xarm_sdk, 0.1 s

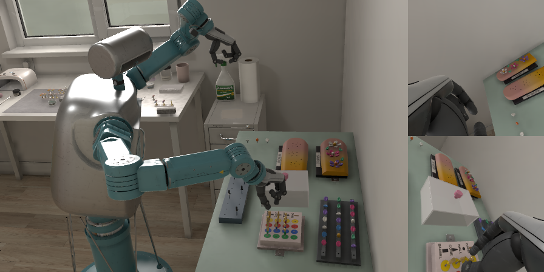R 558 -434 93, 5 2 -100, 88 47 6, 5, tips 15 32 125, 15 62 125, 6 43 74. L 515 83 336, 0 0 -100, -100 0 0, 7, tips 18 -31 106, 18 -63 108, 7 -43 74. Base. Camera 338 -1524 879, 4 89 -45, 99 -9 -9
right.set_servo_cartesian([558.2, -433.7, 93.5, 176.7, 0.3, 117.9])
right.set_gripper_position(46)
right.move_thumb(15.3, 32.2, 124.5)
right.move_index(15.3, 61.6, 125.4)
right.move_middle(6.2, 43.3, 74.0)
left.set_servo_cartesian([514.8, 83.3, 336.0, -179.9, -0.1, -90.2])
left.set_gripper_position(66)
left.move_thumb(17.5, -30.6, 106.3)
left.move_index(17.9, -62.9, 107.9)
left.move_middle(6.6, -43.2, 73.6)
base.move(0.0, 0.0, 0.0)

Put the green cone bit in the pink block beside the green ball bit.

right.set_servo_cartesian([543.9, -380.5, 93.5, 176.7, 0.0, 118.0])
right.set_gripper_position(51)
right.move_thumb(14.7, 31.6, 124.5)
right.move_index(15.1, 61.3, 125.3)
right.move_middle(5.7, 43.3, 73.6)
left.move_thumb(17.4, -30.4, 106.5)
left.move_index(18.5, -63.0, 107.9)
left.move_middle(6.6, -43.2, 73.4)
base.move(0.1, -0.3, 0.0)
